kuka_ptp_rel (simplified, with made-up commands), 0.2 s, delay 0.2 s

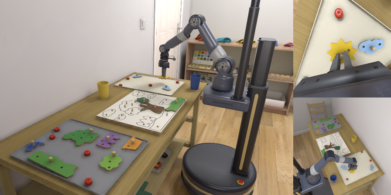R joints 10 46 79 -1 55 -57, 549 -92 904, -1 -1 -100, -72 69 0, 13. Torso joints 514. Base. Camera -89 1579 1449, 40 -83 -39, -90 -43 1

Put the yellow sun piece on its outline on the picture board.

PTP_REL {A1 -4.98, A2 0.74, A3 -1.53, A4 -0.47, A5 0.93, A6 -11.26}
GRIP(0.4)
